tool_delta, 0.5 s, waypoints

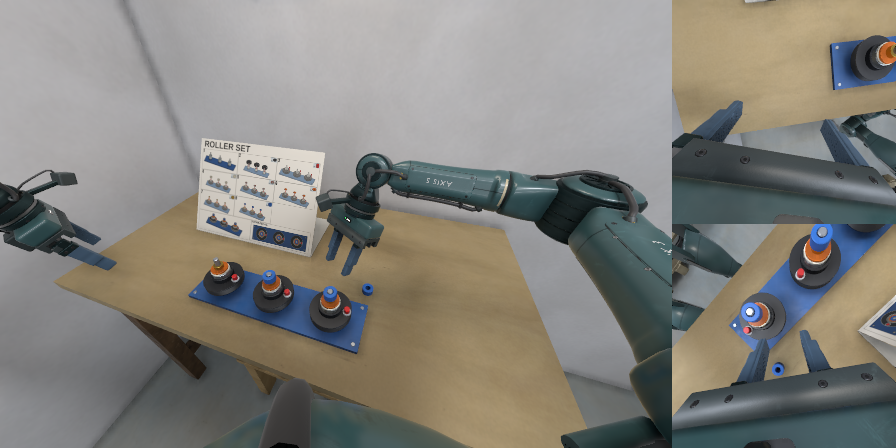R 6 368 336, -32 91 -25, -62 0 78, 44. L -512 342 346, 21 94 27, 78 0 -62, 110. Base. Camera 489, 0 61 79, 100 0 0

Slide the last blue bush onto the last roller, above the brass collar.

R418463531503503494500 L500500500
